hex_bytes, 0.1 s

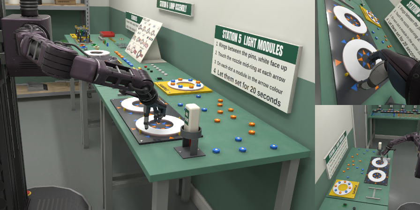R -2 478 1138, 0 100 0, 50 0 87, 60, tips 12 3 104, 20 76 105, 6 75 105, -8 34 53, -18 34 48. Base. Camera 1303, 1 34 94, 100 -4 0

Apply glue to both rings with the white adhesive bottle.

7E97FB6FF80180382040E8008008008008008008008008008007FF8117FC80480C800800800
